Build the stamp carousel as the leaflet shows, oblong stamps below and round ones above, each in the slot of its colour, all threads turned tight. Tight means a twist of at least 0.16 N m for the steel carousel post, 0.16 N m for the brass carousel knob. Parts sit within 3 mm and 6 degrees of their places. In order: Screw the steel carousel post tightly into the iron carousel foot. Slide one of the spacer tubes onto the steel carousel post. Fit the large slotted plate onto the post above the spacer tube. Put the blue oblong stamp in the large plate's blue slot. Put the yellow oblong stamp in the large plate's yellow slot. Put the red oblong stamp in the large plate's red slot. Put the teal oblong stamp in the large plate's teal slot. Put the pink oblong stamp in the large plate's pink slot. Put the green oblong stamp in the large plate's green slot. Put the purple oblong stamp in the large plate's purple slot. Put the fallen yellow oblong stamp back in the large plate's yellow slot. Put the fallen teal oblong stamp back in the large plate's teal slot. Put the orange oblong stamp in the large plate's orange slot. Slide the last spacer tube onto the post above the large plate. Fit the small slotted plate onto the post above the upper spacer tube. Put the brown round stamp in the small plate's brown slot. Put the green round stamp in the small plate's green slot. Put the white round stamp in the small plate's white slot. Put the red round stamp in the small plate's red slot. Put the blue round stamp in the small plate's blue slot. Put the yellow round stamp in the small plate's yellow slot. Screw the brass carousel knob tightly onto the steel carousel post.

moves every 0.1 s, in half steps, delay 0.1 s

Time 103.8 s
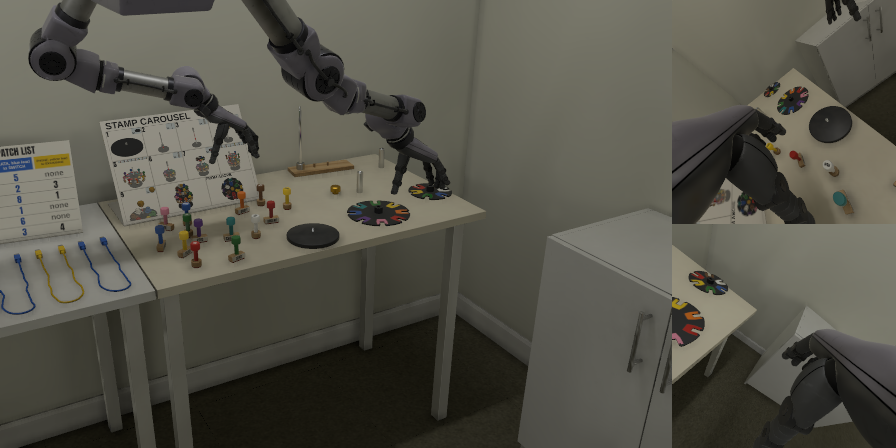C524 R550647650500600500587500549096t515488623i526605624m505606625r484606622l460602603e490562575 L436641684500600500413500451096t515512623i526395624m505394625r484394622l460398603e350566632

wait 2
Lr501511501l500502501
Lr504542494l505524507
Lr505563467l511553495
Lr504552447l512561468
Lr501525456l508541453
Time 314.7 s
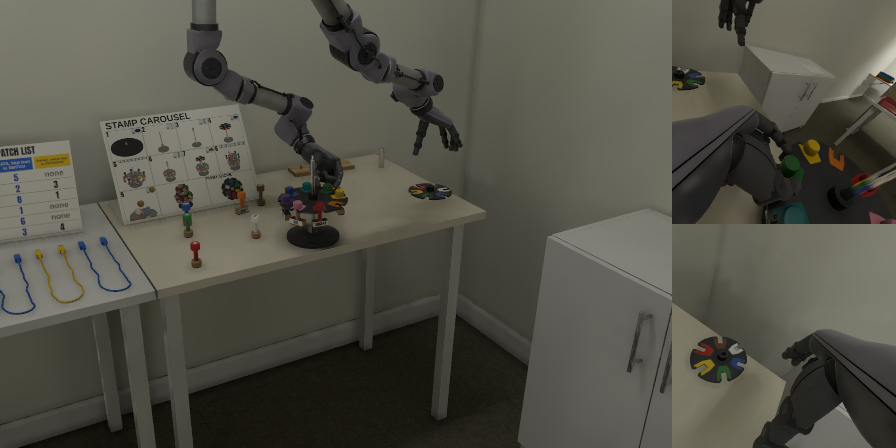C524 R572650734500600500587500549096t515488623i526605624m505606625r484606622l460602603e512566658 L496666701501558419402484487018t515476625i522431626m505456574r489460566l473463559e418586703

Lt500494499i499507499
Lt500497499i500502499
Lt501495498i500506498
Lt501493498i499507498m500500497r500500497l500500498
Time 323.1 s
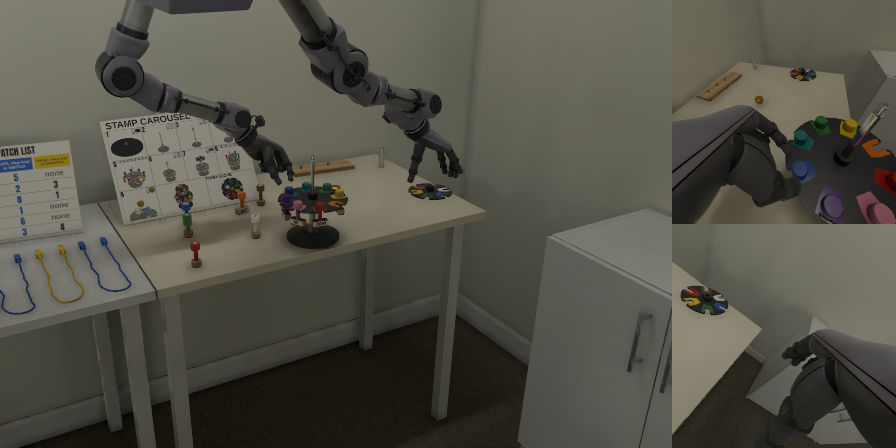C524 R563650679500600500587500549096t515488623i526605624m505606625r484606622l460602603e503566603 L467660696539584463453483413019t515477624i523430626m505456574r489460566l473462560e380579646

L509522492
L507518493
L506510494
L501504497
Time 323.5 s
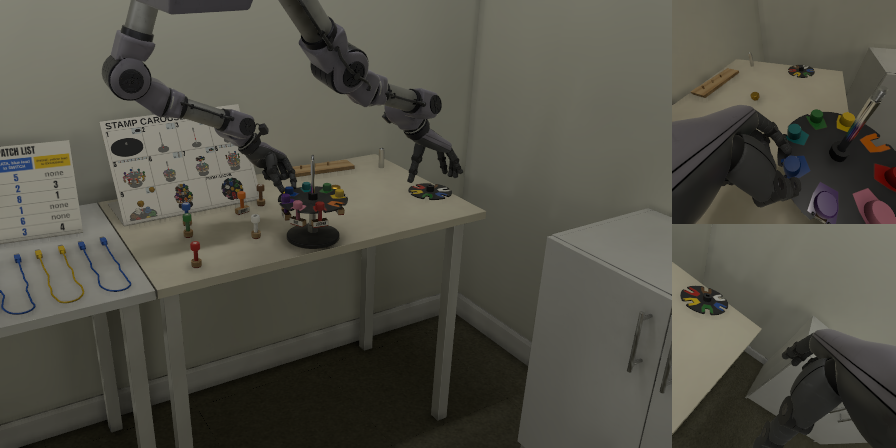C524 R563650679500600500587500549096t515488623i526605624m505606625r484606622l460602603e503566603 L469665693539584463453483413019t515477624i523430626m505456574r489460566l473462560e384581644

hold
Lt500498500i500503500
L500500500t500495500i500507500
hold
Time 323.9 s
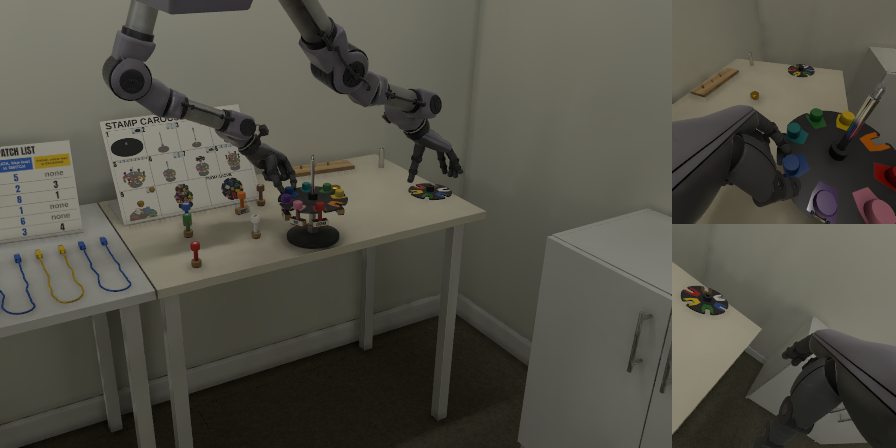C524 R563650679500600500587500549096t515488623i526605624m505606625r484606622l460602603e503566603 L469665693539584463453483413017t515476624i522431626m505456574r489460566l473462560e385581644

Lt500496500i500507499
Lt500496500i500507499
Lt500498500i500504499
Lt500494498i499506498m500500498r500500498l500500498
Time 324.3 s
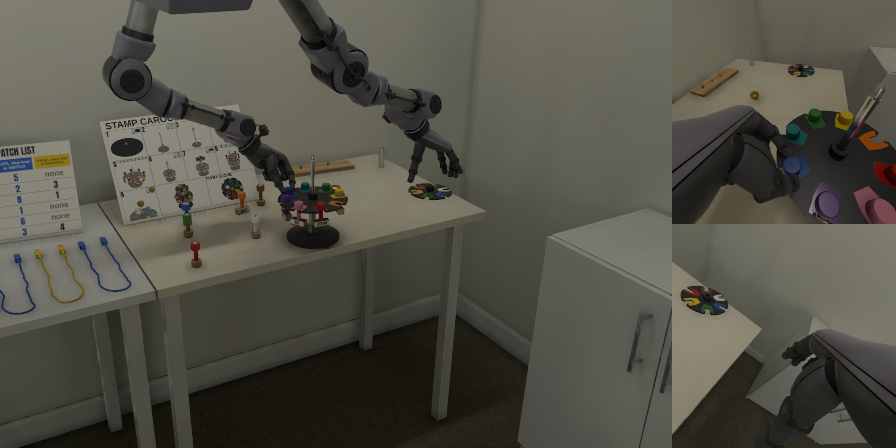C524 R563650679500600500587500549096t515488623i526605624m505606625r484606622l460602603e503566603 L469665693539584463453483413011t515473625i522438626m505456574r489460566l473462560e385581644

Lm500500497r500500497
Lt501492498i500507498m500500497l500500497
L500500500500494500500m500500497r500500497
L499500498500486500500
